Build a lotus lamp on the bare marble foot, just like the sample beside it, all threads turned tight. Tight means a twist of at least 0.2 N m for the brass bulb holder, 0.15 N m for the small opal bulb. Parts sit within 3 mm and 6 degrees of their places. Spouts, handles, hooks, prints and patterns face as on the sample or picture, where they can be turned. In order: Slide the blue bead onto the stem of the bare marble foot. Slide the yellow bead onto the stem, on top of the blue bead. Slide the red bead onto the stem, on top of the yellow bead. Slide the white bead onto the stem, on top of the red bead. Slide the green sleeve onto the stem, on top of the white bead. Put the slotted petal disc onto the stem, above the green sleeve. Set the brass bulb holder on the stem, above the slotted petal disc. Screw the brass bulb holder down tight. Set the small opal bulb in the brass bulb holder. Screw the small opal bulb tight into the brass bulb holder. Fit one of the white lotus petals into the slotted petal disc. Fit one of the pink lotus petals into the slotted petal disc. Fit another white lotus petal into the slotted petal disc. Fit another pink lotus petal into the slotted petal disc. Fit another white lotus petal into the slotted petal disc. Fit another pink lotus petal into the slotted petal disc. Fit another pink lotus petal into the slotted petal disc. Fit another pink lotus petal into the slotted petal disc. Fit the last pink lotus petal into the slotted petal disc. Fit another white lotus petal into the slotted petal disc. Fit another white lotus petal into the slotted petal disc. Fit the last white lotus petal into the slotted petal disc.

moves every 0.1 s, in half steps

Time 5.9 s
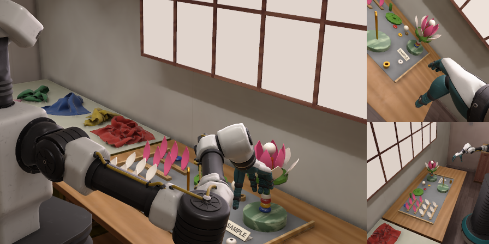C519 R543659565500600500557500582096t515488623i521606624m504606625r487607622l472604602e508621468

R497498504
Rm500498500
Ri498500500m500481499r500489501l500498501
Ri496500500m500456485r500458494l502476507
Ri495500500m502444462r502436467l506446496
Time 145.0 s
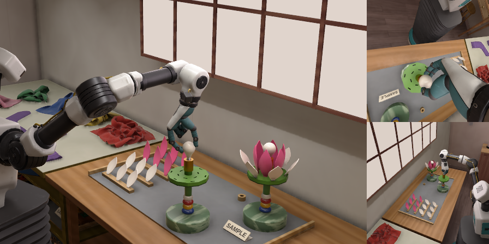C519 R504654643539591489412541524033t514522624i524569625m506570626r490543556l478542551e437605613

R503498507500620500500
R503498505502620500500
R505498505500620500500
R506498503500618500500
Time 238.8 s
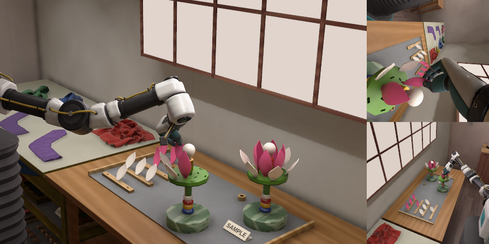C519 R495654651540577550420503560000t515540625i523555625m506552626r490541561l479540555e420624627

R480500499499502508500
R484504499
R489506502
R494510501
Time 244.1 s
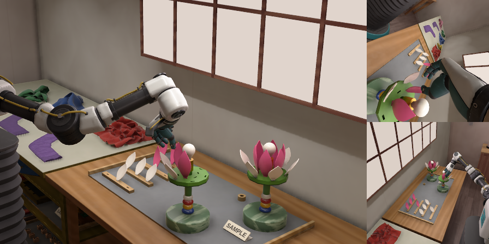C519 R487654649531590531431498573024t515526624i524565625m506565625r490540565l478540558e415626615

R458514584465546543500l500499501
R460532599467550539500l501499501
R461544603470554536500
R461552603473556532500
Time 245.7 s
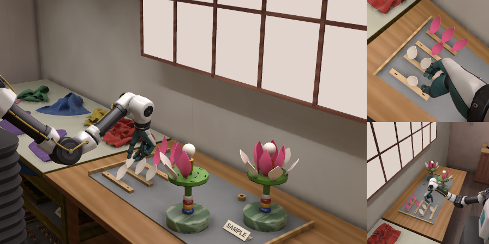C519 R452697720452586484560546565023t515528625i524565625m506565625r490540566l479539559e399670669

R473534532485536508500
R486516514489520502500
R491506505496508501500
hold
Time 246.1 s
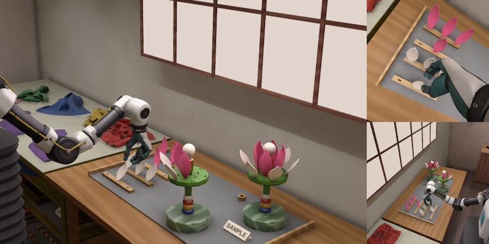C519 R449701723447584485567552553023t515528625i524565625m506565625r490540566l479539559e395672676

hold
hold
R492506497t500505500i500496500m500496500
R485516496
R477530492t500505500i500495500m500496500
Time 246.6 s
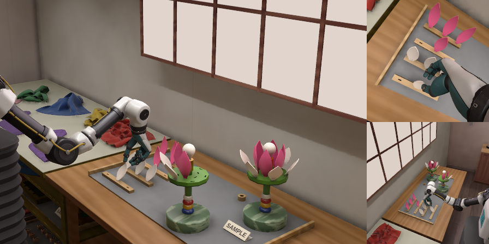C519 R448702722447584485567552554017t515531625i524563625m506563625r490540566l479539559e393673675

R475534492t500505500i500495500m500496500
R475534492t500505500i500495500m500496500
R481526495t500505500i500495500m500496500
R488514496t500505500i500495500m500496500
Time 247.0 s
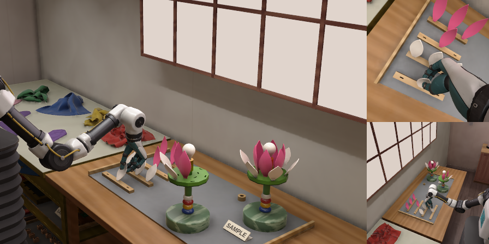C519 R444709721447584485567552554006t515537625i524557625m506558625r490540566l479539559e389677672

R494504499t500505500i500495500m500496500
Rt500505500i500495500m500495500
Rt500500499m500495500
Rt500504499i499498499m500500499
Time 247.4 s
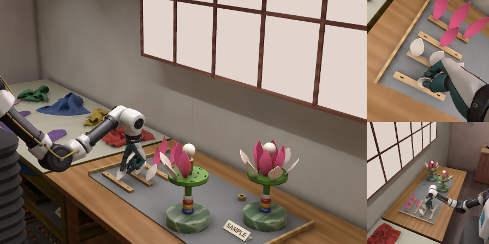C519 R444710721447584485567552554000t515539625i524553626m506553625r490540566l479539559e389677672

Rt500507498i499498499m500500499r500501498l500500499
Rr500500497l500500497
hold
Ri499497499r500500497
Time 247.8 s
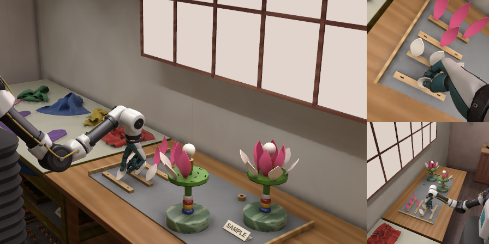C519 R444710721447584485567552554000t515540625i524553626m506554625r490540564l479539557e389677672

Rl500501498
hold
Rt501506498r500501498
R498494500
R498482500
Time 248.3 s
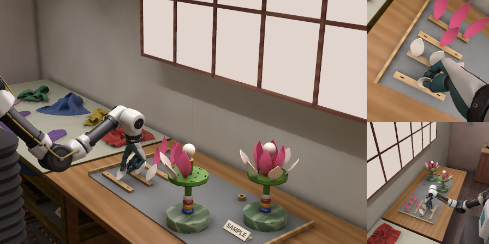C519 R444710721447584485567552554000t515540625i524553626m506554625r490541561l479540555e389677672

R498470502498500498500
R500460502
R498462502
R500472500m500497499
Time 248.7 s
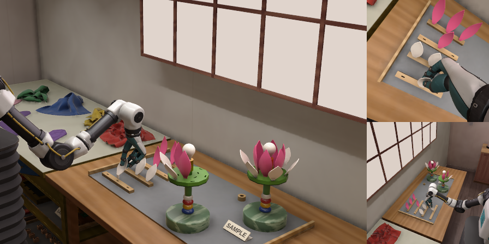C519 R444704721448584485567551553000t515541625i524553626m506555625r490541561l479540555e390676673

R498484500
hold
hold
hold
R508486487502506500500
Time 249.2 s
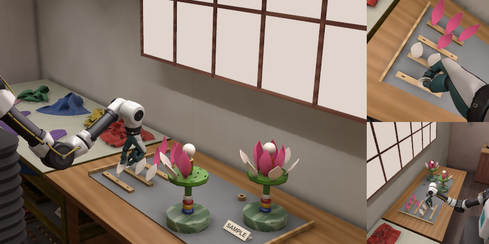C519 R444703721448584484567552553000t515540625i524553626m507554625r490541561l479540555e391676673

R519474469504512503500
R537456443506522503500
R546442424508530503500
R552430413505534505500
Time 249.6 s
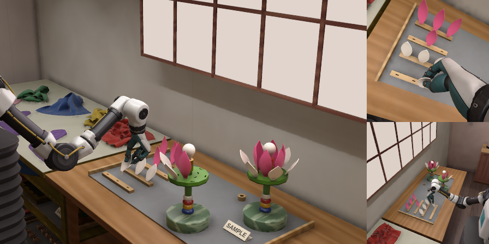C519 R450696712445583494573551546000t515540625i524553626m507554625r490541561l479540555e398673661

R551426409503534507500
R549424411501534506500
R547422410499536506500
R547420410499536508500
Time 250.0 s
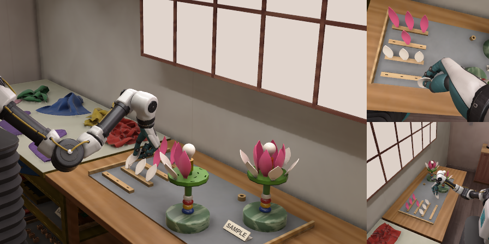C519 R461682695442581509579554528000t515540625i524553626m507554625r490541561l479540555e407661641

R545420410499536508500
R543420408497536508500
R541422407497536508500
R541422405499536508500
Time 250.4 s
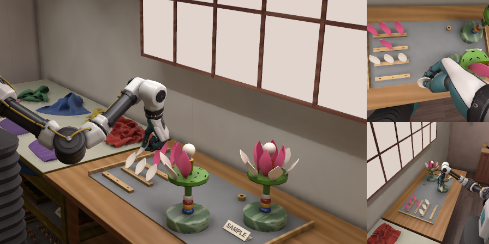C519 R470667677442578522581558507000t515540625i524553626m507554625r490541561l479540555e413646627

R543424406501538506500
R544428404501538504500
R546432402502540502500
R547440398502542500500
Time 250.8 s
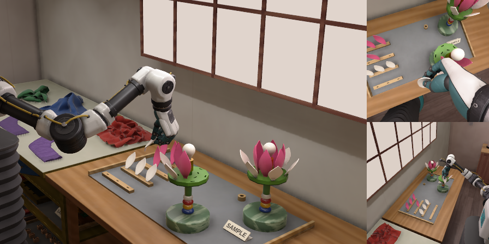C519 R479653659446576538578561487000t515540625i524553626m507554625r490541561l479540555e414633618

R547448396502544498500
R548460390498548498500
R546470388492552497500
R542484387486556496500
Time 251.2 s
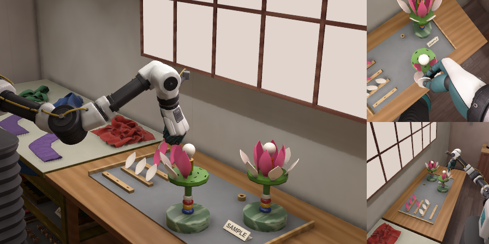C519 R490645638462576552570561463000t515540625i524553626m507554625r490541561l479540555e415626617

R541496393481562495500
R545518410479568495500
R547538437479570495500
R545558471481566495500
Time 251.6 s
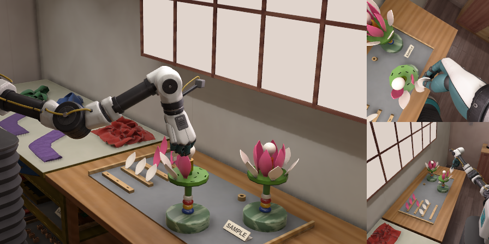C519 R500648619488583554548552429000t515540625i524553626m507554625r490541561l479540555e418625623

R540564500485558496500
R531558519490546498500
R521544524494534499500
R511528522496524499500
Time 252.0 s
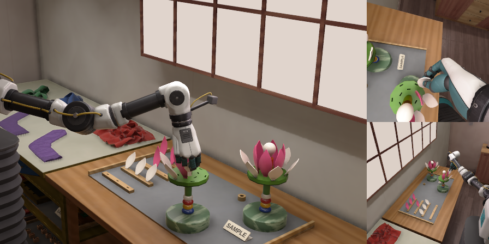C519 R509659620506587549522547414000t515540625i524553626m507554625r490541561l479540555e422627634

R502518514498516500500
R498508510500510500500
R495504505
R493500503500502500500
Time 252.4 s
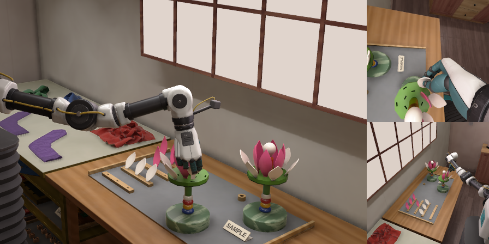C519 R510663622510587548515546413000t515540625i524553626m507554625r490541561l479540555e423626638

R493498503
hold
hold
hold
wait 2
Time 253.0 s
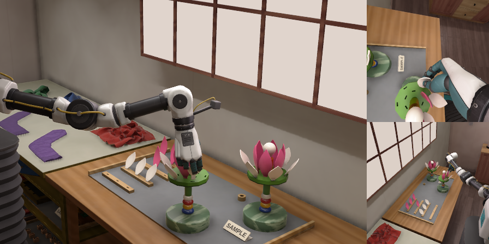C519 R510663622510587548515546413000t515540625i524553626m507554625r490541561l479540555e423626638

R490500498500500498500
R490504496501498496500
R490506496
R492506499
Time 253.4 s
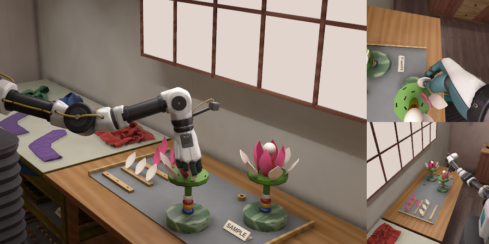C519 R510664622511587548516546413000t515540625i524553626m507554625r490541561l479540555e421629635

R491510503
R491512505
R491514505
R493514505
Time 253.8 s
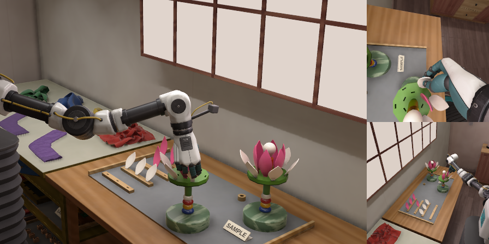C519 R510666622511587548516546413000t515541625i524553626m507554625r490541561l479540555e420631634

R493514507
hold
R494508509
hold
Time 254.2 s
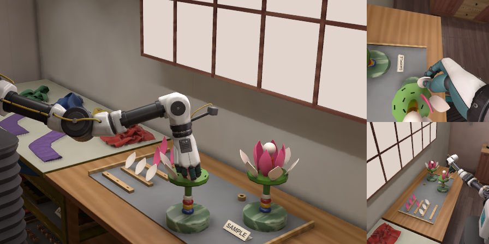C519 R509668622511587548516546413000t515541625i524553626m507554625r490541561l479540555e420632633

R495504507
hold
hold
R493500503t500502499i500498499m500499499
R494496501500500500500t500499500i500500501m500499500
